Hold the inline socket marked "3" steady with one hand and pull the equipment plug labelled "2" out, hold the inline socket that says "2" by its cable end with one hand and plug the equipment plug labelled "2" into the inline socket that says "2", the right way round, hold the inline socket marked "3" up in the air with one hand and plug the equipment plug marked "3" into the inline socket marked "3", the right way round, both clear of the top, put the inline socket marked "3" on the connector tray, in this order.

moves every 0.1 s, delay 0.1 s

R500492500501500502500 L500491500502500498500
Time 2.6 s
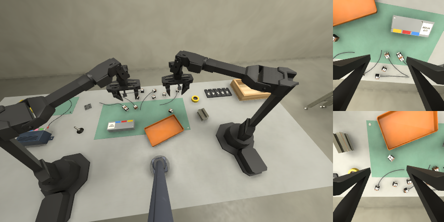C556 R510616357501600499402501479066 L444616348499600499402499480066

L497497502500498498500
L493506505497496498500
L486518510492491497500
L479530516488486495477
L472540522483480492500
L466546527481475490500
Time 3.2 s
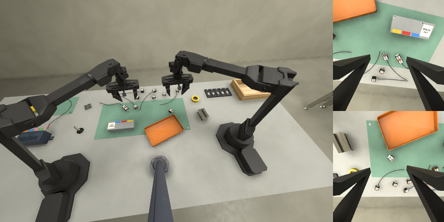C556 R510616357501600499402501479066 L441620351502600492404500473063

L462550529479471488500
L460552530478469486500
L462549532480470485500
L465543534483472485500
L472533530487476487500
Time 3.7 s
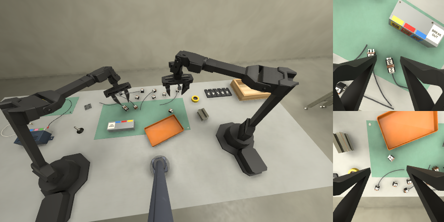C556 R510616357501600499402501479066 L428640361524592470419501441043

L479524524491481490500
L487512518495487493500
hold
L498498508
hold
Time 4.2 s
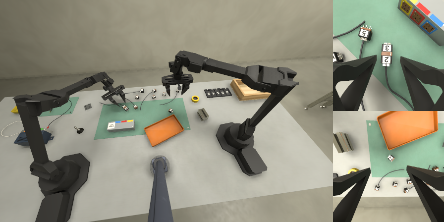C556 R510616357501600499402501479066 L420651369542584464436500424043

hold
L503498504502500499500
L506505501501501498500
L509511500
L510516500
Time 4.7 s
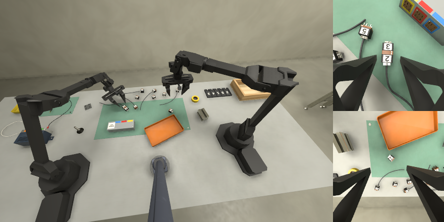C556 R510616357501600499402501479066 L420652369543583464436500423043

L508517499500501498500
L505516499
L503511499
hold
hold
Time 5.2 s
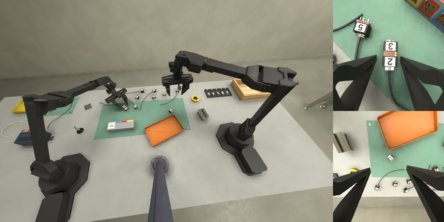C556 R510616357501600499402501479066 L422659369543583464435501424043

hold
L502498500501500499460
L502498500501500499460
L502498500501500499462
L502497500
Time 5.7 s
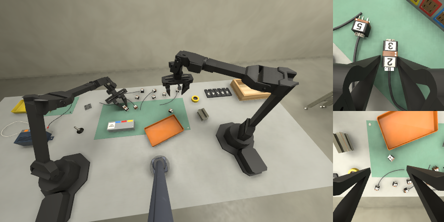C556 R510616357501600499402501479066 L422659369544582464435501424025

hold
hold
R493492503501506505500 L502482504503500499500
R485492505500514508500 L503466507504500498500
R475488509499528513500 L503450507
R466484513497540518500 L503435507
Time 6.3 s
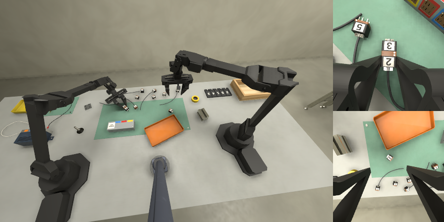C556 R508615358498600499401497488066 L422658369544582463435500424024

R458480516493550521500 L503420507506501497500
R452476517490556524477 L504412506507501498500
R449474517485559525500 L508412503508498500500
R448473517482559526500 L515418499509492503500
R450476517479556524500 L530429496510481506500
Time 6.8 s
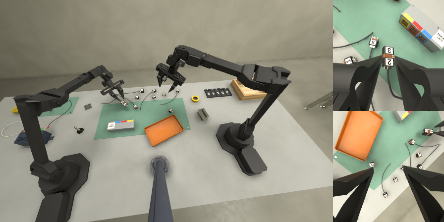C556 R492609363470595499422477558050 L423638370543582463436499423018

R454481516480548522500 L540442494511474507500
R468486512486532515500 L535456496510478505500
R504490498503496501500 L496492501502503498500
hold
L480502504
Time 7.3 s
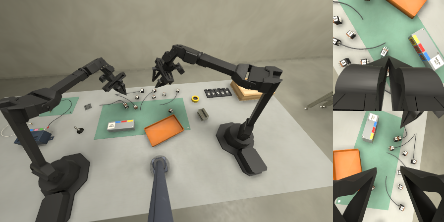C556 R481607366454589499457479588043 L431627368543587475451500413000

hold
hold
L498502506501503499540
L494511509500507499540
L490524514500512498540
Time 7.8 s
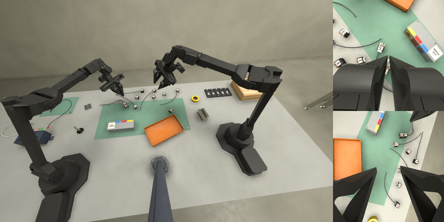C556 R483609366458591498450478584043 L427630369543586471445498416008

L486534517500517497500
L482540519500520496500
L480542518501521495500
L482535516501518495500
L486525513501513496500
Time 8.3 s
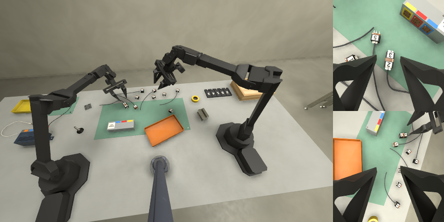C556 R484609366458591498450478584043 L422645375538583460427500432043

L492512509
hold
L498497504502502499500
L499494504
hold
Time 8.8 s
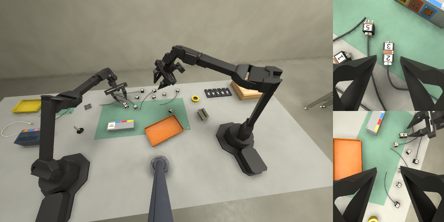C556 R484609366458591498450478584043 L419651376536582456421501439043

hold
L503493501503500499500
L506495499504499499500
L507507497503499500500
L507515496502499500500
L505513498
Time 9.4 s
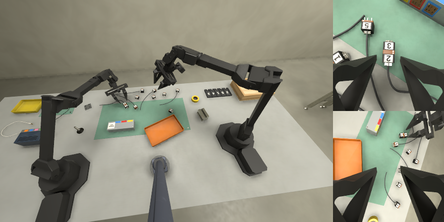C556 R484609366458591498450478584043 L420654376536582456421501438043

L502510499
hold
L501501500501500500500
hold
hold
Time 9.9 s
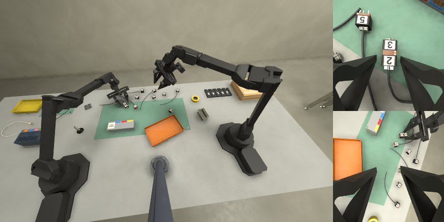C556 R484609366458591498450479584043 L421659375536583457422502438043

L501498500500500500460
L501498500500500500460
L501497500501500500460
hold
L501496501
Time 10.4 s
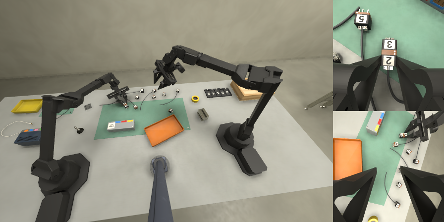C556 R484609366458591498450479584043 L420660375536583457422502438024

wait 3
R498480499500504505500 L501481504503500499500
R492479501498509507500 L502466506504499498500
R484477502494515510500 L501448505
R476478503493519513500 L500430504504500498500
R473486503492518513500 L499414502
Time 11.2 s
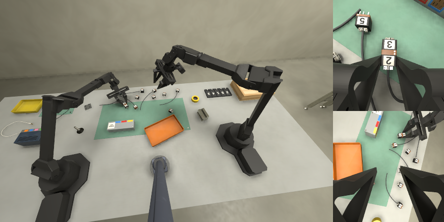C556 R482607366456590499457480588043 L420658375536582455422500437024

R473496502493515511500 L499405499507500498500
R478506501496509507500 L504408497509496500500
R485511500498504504500 L513416495511490503500
R491510500 L530430493511478506500
L546444490512465508500
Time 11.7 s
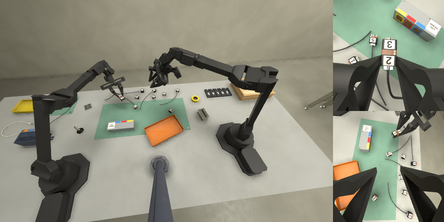C556 R474607367446584500476484596043 L420636374536583457425499434024

R498502499 L561455488512452507500
R499499498500500500500 L569461488513443503500
L572462488513442497500
L569462488512445491500
L557463488511457488500
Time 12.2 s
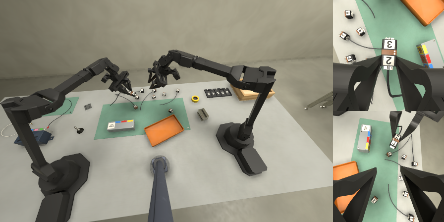C556 R473610367446584500476485596043 L442626371542590491480499402024

R499497499 L542465489509469488500
R499497499500500501500 L525468492508483491500
hold
L504474497505497495500
hold
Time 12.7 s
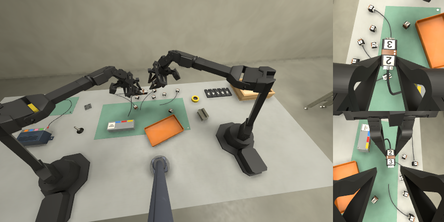C556 R473610367446584500476485596043 L458622368549586516522505403024

hold
L500475498
hold
hold
hold
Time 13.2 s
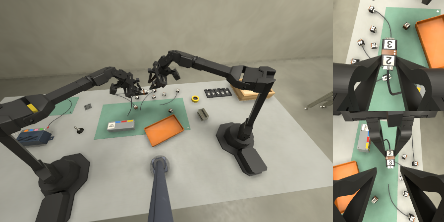C556 R473610367446584500476485596043 L458622367549586516523505403024

hold
hold
hold
R494496500500501502500
R488497502500501503500
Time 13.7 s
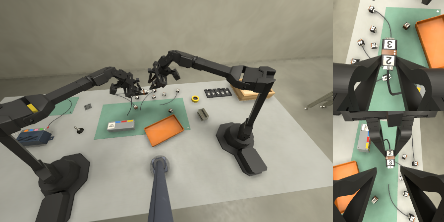C556 R473610367447584500476485596043 L458622367549586516523505403024

R480502503499502503500
R475507504
R478514503
R484519503499500502500
R490518504
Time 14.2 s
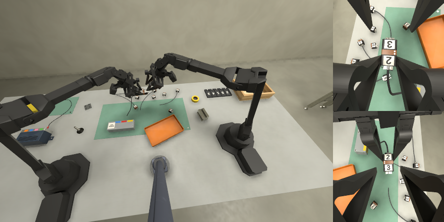C556 R468615368446584500478486597043 L458622367549586516523505403024

R495517505
R498515505500501501500
R500511504
R500506502
hold
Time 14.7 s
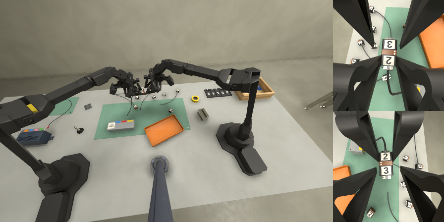C556 R466622369446584499478487597043 L458622367549586516523505403024

hold
R500498501
R500497501501500501460
R500497501501500501460
R500497501501500501460
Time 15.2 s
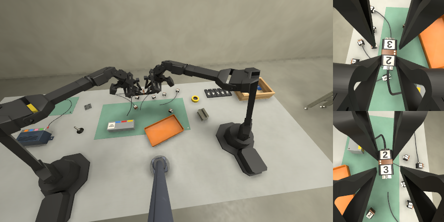C556 R466623369446584499479487597040 L458622367549586516523505403024

hold
hold
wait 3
R504491508501501501500 L493480502504495498500
R507486514502502502500 L485483506503490499500
R510485518502503501500 L479484509503489500500
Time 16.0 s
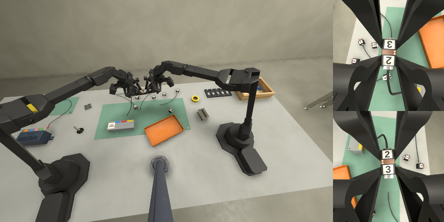C556 R466623369446584499478487597024 L458622368549586517524505403024

R512485520502504501500 L476484511503492501500
R512485521 L476483512503501502500
L476482512504509502500
L476482512504509502500
L479485513503504501500
